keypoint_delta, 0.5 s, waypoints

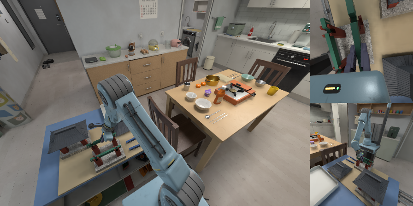R -338 653 415, -51 81 -30, -50 0 87, 11. Base. Camera 810, 0 65 76, 100 0 0

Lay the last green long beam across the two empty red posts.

R500507502494500508504500489 B500500500
